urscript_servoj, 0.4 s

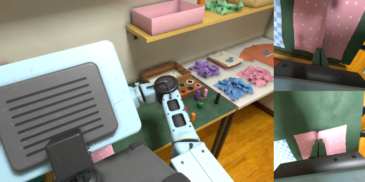R joints 132 26 -104 105 -87 77 -12, 492 -84 42, 5 0 -100, -100 0 -5, 2. L joints 120 30 -89 106 85 -89 -13, 493 98 43, 5 -1 -100, -100 -1 -5, 2. Torso joints 323. Base. Camera -69 -46 762, 72 -30 -63, -44 -90 -7
servoj([2.3106, 0.4519, -1.8228, 1.8310, -1.5121, 1.3496, -0.2118]) # right
rq_move(251) # right
servoj([2.0973, 0.5188, -1.5610, 1.8510, 1.4849, -1.5527, -0.2300]) # left
rq_move(251) # left
set_torso([0.323])
set_base([0.000, 0.000, 0.0000])

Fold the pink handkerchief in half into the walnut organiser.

servoj([2.3775, 0.4686, -1.7942, 1.8660, -1.5633, 1.3639, -0.1877]) # right
rq_move(255) # right
servoj([2.1583, 0.5242, -1.5307, 1.8823, 1.4392, -1.5761, -0.2078]) # left
rq_move(255) # left
set_base([0.000, 0.000, -0.0001])
